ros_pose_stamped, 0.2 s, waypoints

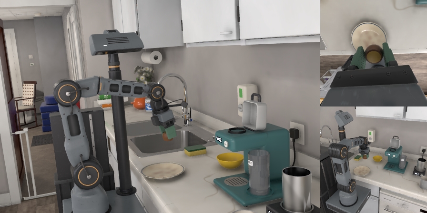R 44 347 184, -3 25 -97, 99 13 1, 44. Camera 1369 -76 550, -94 28 -18, 30 95 -7
pose: {position: {x: 0.0435, y: 0.3474, z: 0.1841}, orientation: {x: -0.655, y: -0.745, z: -0.087, w: 0.095}}
gripper: {position: 0.0444}

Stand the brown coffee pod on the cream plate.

pose: {position: {x: 0.0237, y: 0.3346, z: 0.1399}, orientation: {x: -0.649, y: -0.750, z: -0.084, w: 0.096}}
gripper: {position: 0.0385}
